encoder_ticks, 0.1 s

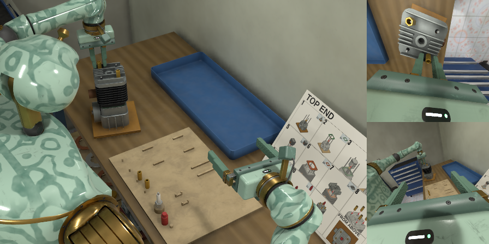R joints 25 51 5 122 -76 73 -57, 423 -200 389, 24 97 -7, 97 -24 -9, 110. L joints 96 68 -83 76 128 -117 116, 503 511 226, 0 0 -100, -93 37 0, 22. Torso joints 311. Base. Camera -153 -722 1109, 49 60 -64, 77 -64 -1
2336,2627,2109,3437,1178,2878,1402,110,3145,2821,1106,2908,3499,713,3362,22,311,0,0,2048

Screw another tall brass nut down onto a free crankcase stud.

2336,2627,2108,3437,1178,2878,1402,110,3172,2823,1068,2908,3504,730,3688,0,311,0,0,2048
